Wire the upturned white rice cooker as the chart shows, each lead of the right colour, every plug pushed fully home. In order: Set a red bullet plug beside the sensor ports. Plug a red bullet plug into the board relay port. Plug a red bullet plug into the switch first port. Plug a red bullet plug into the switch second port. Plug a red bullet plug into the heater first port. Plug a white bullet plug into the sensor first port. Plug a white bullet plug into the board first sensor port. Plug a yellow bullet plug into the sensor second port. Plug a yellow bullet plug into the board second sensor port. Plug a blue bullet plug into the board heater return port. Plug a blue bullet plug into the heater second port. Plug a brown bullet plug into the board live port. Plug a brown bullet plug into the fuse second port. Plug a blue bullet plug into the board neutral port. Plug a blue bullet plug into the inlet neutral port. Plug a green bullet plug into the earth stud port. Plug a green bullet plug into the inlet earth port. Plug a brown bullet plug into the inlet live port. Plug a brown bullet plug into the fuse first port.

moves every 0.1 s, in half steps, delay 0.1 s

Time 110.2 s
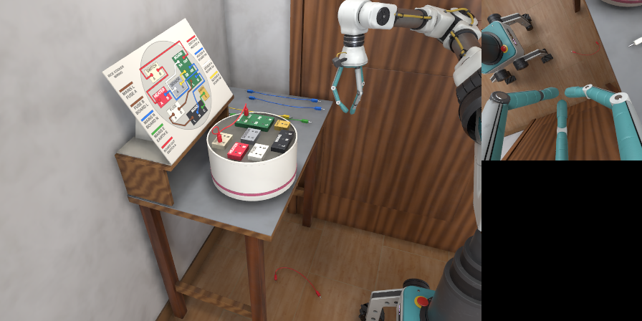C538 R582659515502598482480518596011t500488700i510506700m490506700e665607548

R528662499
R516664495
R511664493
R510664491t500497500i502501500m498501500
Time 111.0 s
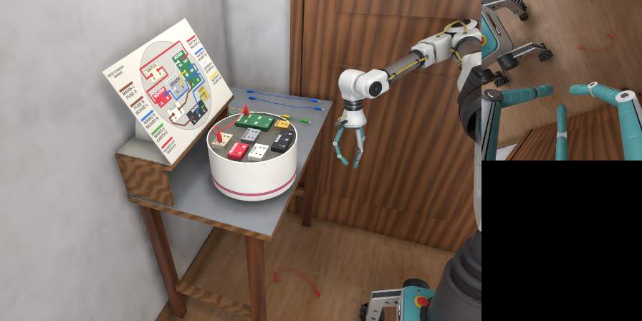C538 R588714514504598481480520596032t500477700i519511700m481511700e671615546

R495660477i505503500
R492658472
R491658465
R491656463
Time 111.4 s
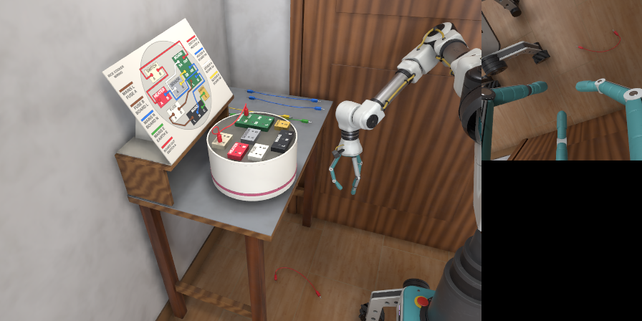C538 R587742510504598481480520596049t500469700i526515700m473516700e659619549

R495646465
R498628470
R501602477
R499576483
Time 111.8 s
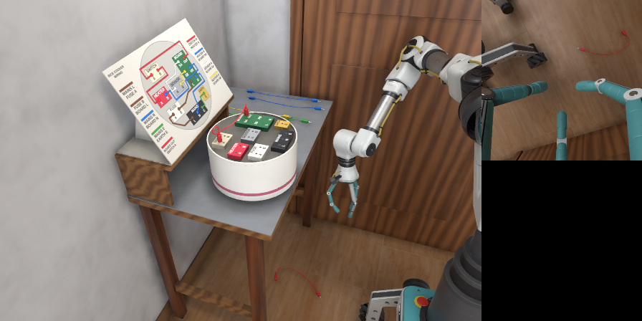C538 R586766505504598481480519596049t500469700i526515700m473516700e643628549

R499546489
hold
hold
hold
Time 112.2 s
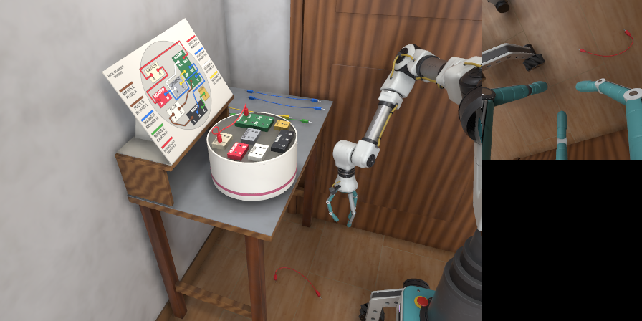C538 R586774503503598481480519596049t500469700i526515700m473516700e638634548

hold
R500502500e503508499
R499512502e511526499
R501526503499502497500e517546499
R502540501e521564501
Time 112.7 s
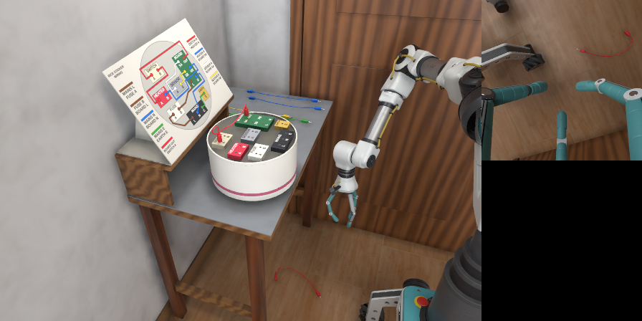C538 R586775504503598481480519596049t500469700i526515700m473516700e638635547

R503552499e521574501
R505562497e516582501
R505566497e512582502
R503564497e509578503
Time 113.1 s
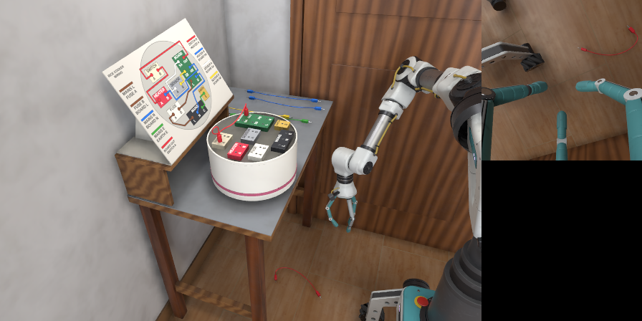C538 R587783504504598480481520596049t500469700i526515700m473516700e641647547

R501558498500500500500e507572504
R503556499e505568504
R503552499e503562505
R503552499e503562505
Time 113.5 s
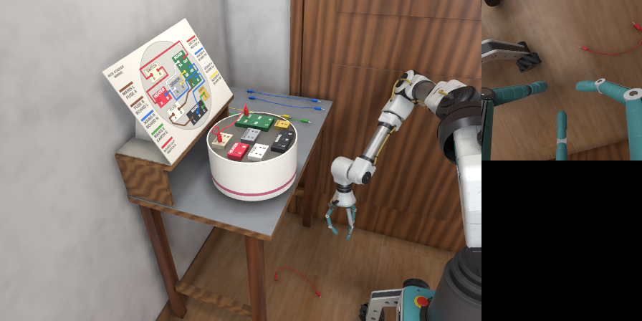C538 R587794504505598480481520596049t500469700i526515700m473516700e643659548

R501550498e500562506
R503552499e500562506
R500552500e500560506
R500552500e498562506
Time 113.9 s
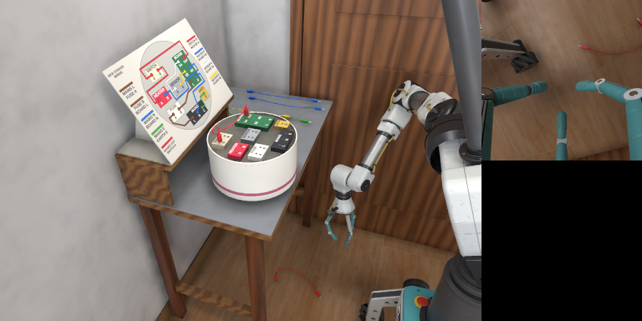C538 R587803503505598480481520596049t500469700i526515700m473516700e643669549

R500554500e498562506
R498554499e498562506
R498552499e498560506
R497550501e499560504
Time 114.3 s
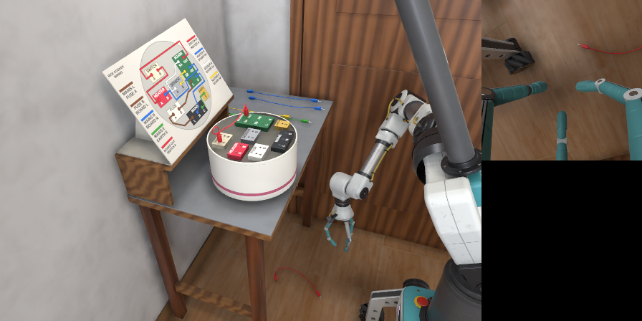C538 R587811504505598480481520596049t500469700i526515700m473516700e643679550

R496546501501500503500e501556504
R496538499e501548504
R494524500e503536503
R496510501501500503500e504524499
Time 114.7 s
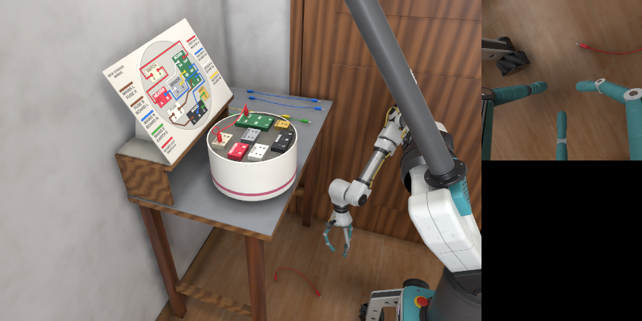C538 R587820504504598480481520596049t500469700i526515700m473516700e644688551

hold
R500498500
hold
hold
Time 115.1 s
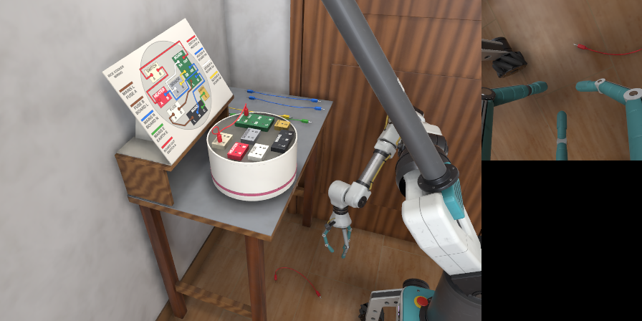C538 R586822504503598481480519596049t500469700i526515700m473516700e644690551

hold
R489518494498498499500
R477538492494496498500
R461566489489492496500
R451584488482488492500
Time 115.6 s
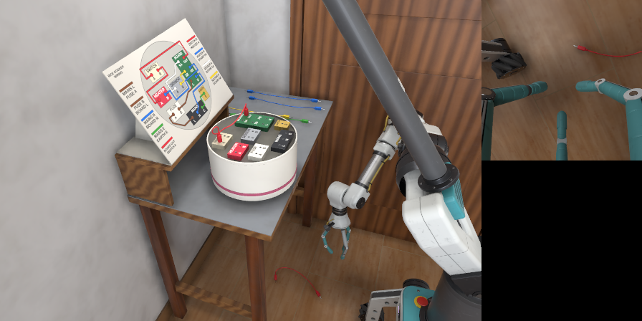C538 R584824504504598480480521596049t500469700i526515700m473516700e643693550

R446594484478484490500
R441596482473484491500
R442596483472482490500
R442596483472484490500
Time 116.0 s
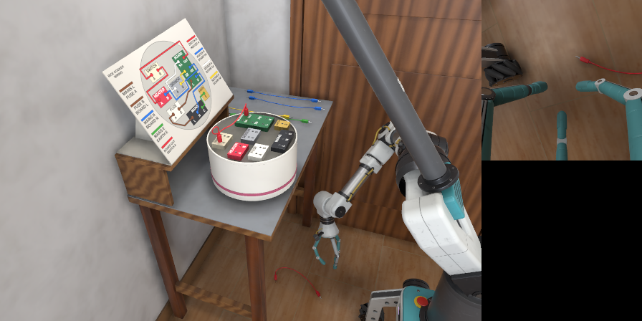C538 R576839501510594469474533591049t500469700i526515700m473516700e634709545

R442596483473484493500
R443596481475486494500
R447590482480488496500
R453580482488492498500
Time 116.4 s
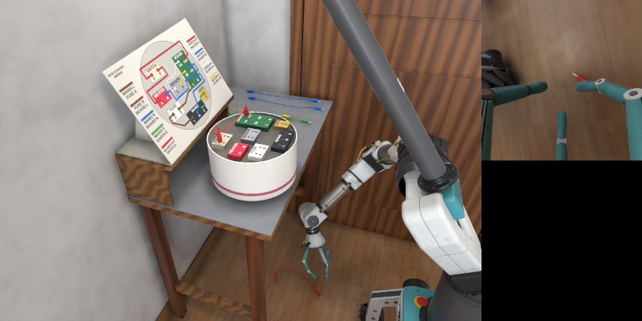C538 R567855498518587455468549581049t500469700i526515700m473516700e618725535

R467562487
R475544492500498500500
R487524496
hold
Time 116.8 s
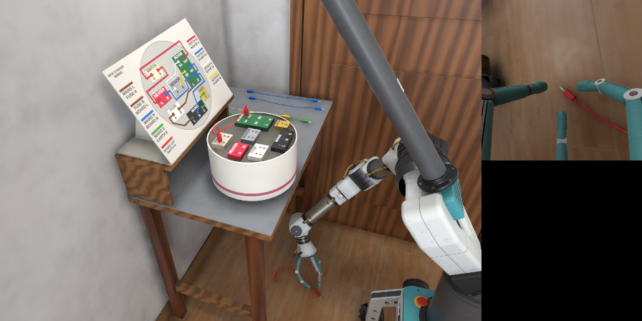C538 R561867495521584450466554577049t500469700i526515700m473516700e605735523

hold
hold
hold
R507506498t500506500i495497500m505497500
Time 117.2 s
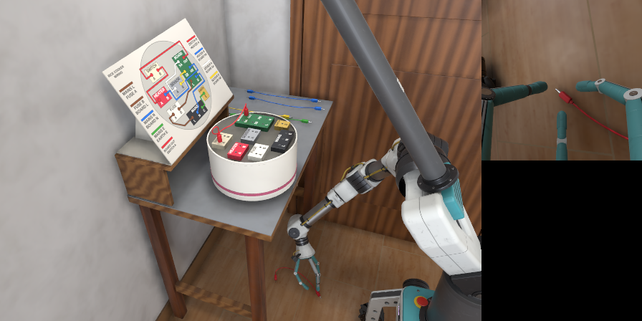C538 R560868495521584450466554577049t500469700i526515700m473516700e603736522

R513518498t500512500i490494500m510494500
R522532497498500499500t500502499i497498499m503498499
R527540496t500506498i492495497m509495497
R525542496498500499500t500504500i497498500m504498500
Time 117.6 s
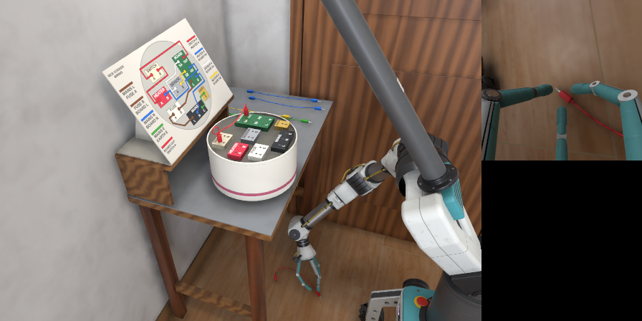C538 R561871494521584450466554577032t500478699i519511699m481511700e602737520

R517538493t500503500i497498500m503498500
R508530494t500505499i493496499m506496499
R503520497t500503501i498499501m502499501
R500512500t500508501i498499501m502499501
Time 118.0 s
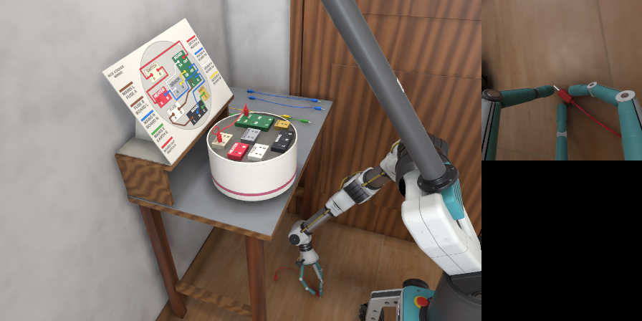C538 R565878494521583449466555576022t500482698i514508698m486508698e598741513

R500506500t500502501i498499501m502499501
Rt500504500i497500501m503500501
Rt500500499i497501501m504501501
Rt500505498i497501499m504501499
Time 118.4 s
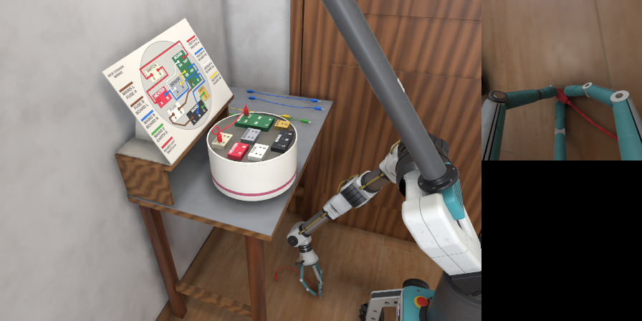C538 R564880494521583449466555576014t500485700i512504699m487504699e595742510

Rt500509497i492499497m508499497
Rt500508498
Ri493499498
R503496499m507499498
R501492498
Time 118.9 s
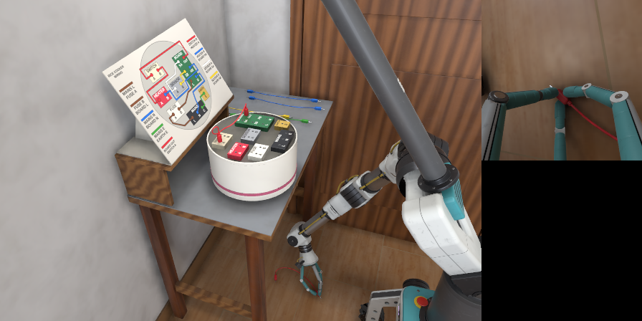C538 R564880494521583449466555576010t500488699i510503698m489503698e595742509

R500474500e517486531
R499452504
R498428506i492495497m509496497
R499418504i489495496m511495496
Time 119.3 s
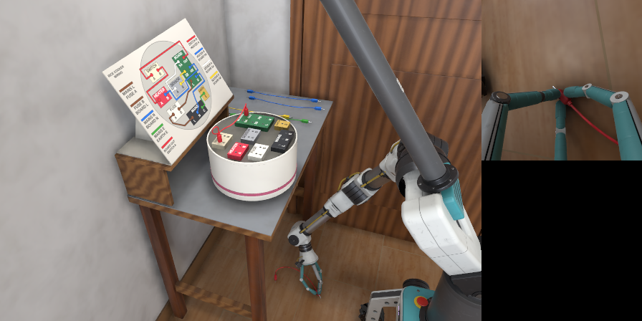C538 R564877494521584450466555576008t500492698i510504698m489504698e598740514

R501436503t500503499i488494495m512494495
Rt500505499i486495495m513494495
Rm513495495
hold
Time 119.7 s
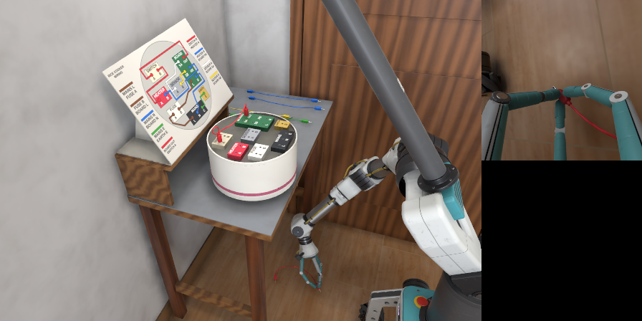C538 R564867495521584450466555576007t500492698i510503698m490503698e606734525

Rt500504498m514496495
hold
Ri486496495
Rt500503499
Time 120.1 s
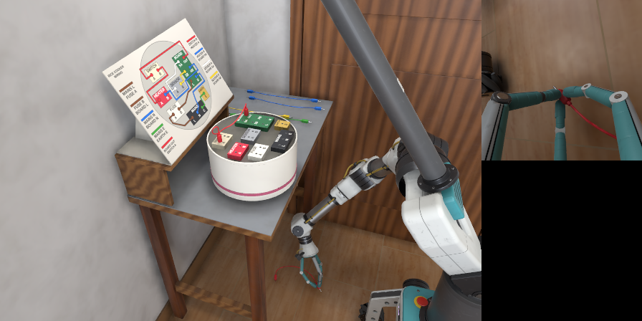C538 R564866495521584449466555576006t500492698i510503698m490503698e606734525

R497496501
Rm515496495
Ri485496495
hold
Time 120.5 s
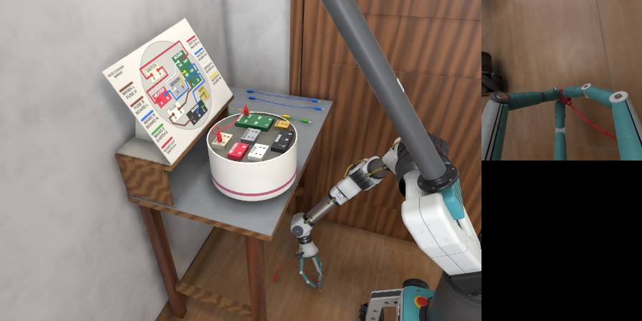C538 R564866495521584449466555576006t500492698i510503698m490503698e606734525

Rm515497495
Ri485497494
hold
R504488499t500504499i482495493m518495493
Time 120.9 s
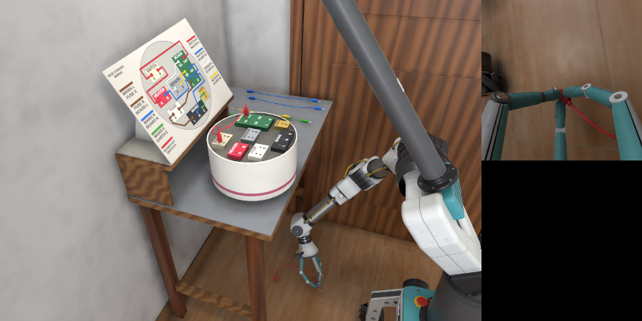C538 R563866495521584449466555576006t500492697i510504698m490504698e606734525

R508470496t500505499i481495493m519495493
R515444494506500502500
R521416488513500504500i481495492m519495492
R529396482523500508500
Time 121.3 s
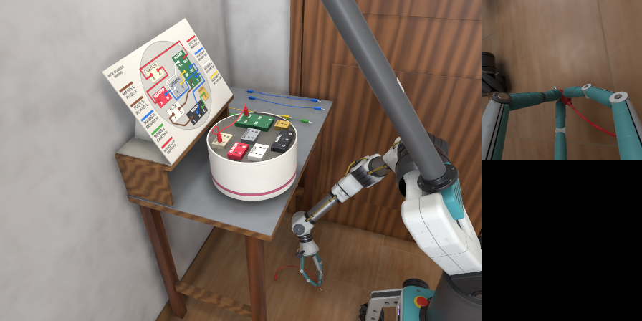C538 R564863495521584450466554577006t500493698i509504698m490504698e609732528

R530384472530502512500t500503499e583420572
R529382465535502516500i482496493m518496493
R529384459539500517500
R527386458538500519500i481496493m519496493
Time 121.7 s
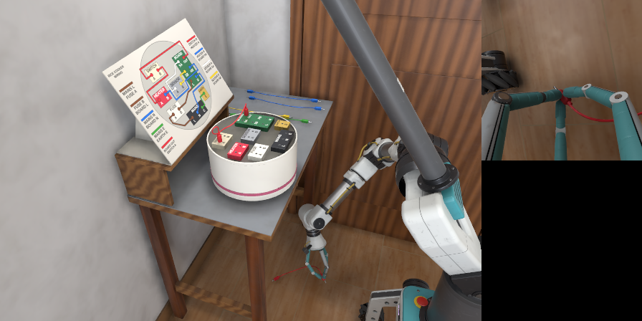C538 R568849493517591462464542583006t500493698i509504698m490504698e623719540

R527392456539500517500
R522398459535502516500i481497493
R518406464527502513500m518497493
R512420470520502511500
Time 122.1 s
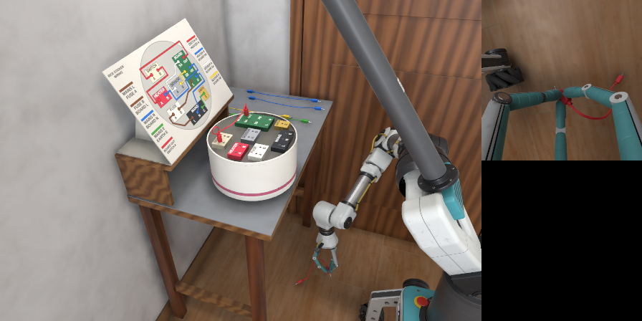C538 R572829487507599485460516590006t500493698i509504698m490504698e633713543

R511434480t500502499m519497493
R507454485
hold
R501488496t500502500
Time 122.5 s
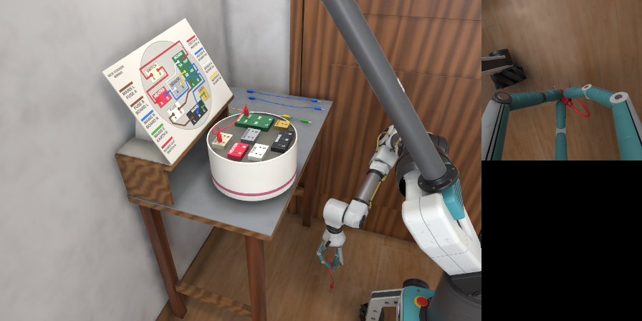C538 R574819484502600494461507592006t500494697i509505698m490504698e636711544

hold
hold
hold
hold
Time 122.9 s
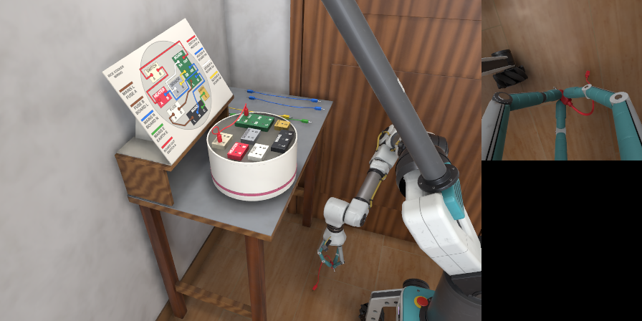C538 R574817484502600494461507592006t500493698i509505698m490504698e636710544

R501492498
R500480500502500501500m520497492e511494491
R498464499e520486484
R496450499501500503500e527476477
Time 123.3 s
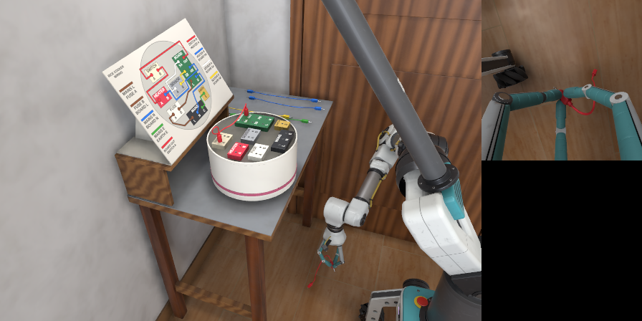C538 R574816484502600494461506592006t500493698i509505698m490505698e636710544

R498440499m520497493e529468478
R498430499e528462480
R497432501502500501500e525460481
R500432500e522460480
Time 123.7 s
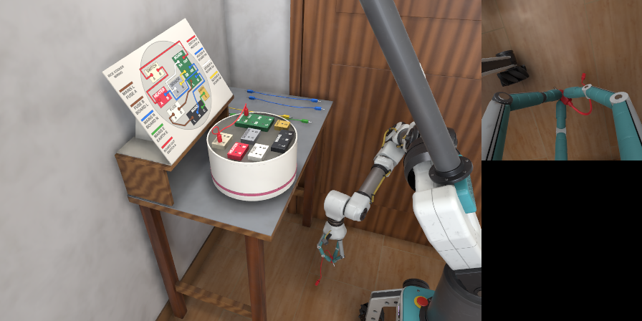C538 R573806484501600494461506592006t500494698i509505698m490505698e641705541

R501442498e519460481
R501442498e519458481
R501440498e519456481
R501438498500500500500e519456481
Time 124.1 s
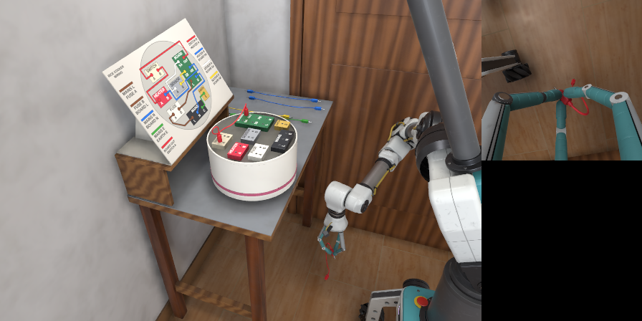C538 R573796484501600495460505592006t500494698i509505698m490505698e645698537

R501442498e516456482
R503446499e516458482
R503446499e515458482
R503446499e515458480
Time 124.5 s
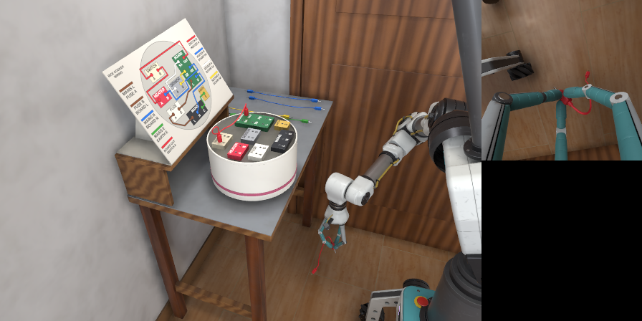C538 R573787484501600495460505592006t500494698i509505698m490505698e647691534

R501442498e515458480
R503444497e515460480
R503446497e515462480
R504448499501500498500e516464478
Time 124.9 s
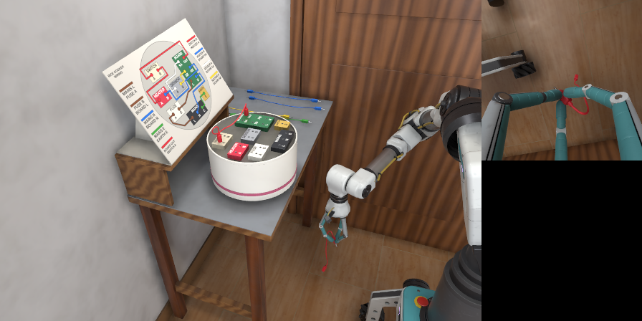C538 R573778484501600495460505592006t500494698i509505698m490505698e650685531

R505452497e515466475
R505460497499500497500e516470472
R505472497e516480472
R505486497e513494475
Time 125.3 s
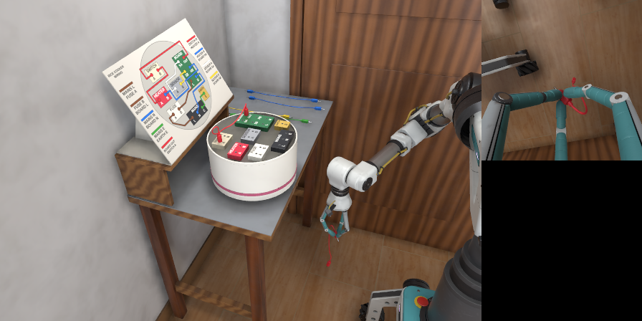C538 R574770484502600495460506592006t500494698i509505698m490505698e653679527

hold
hold
hold
Ri481497492
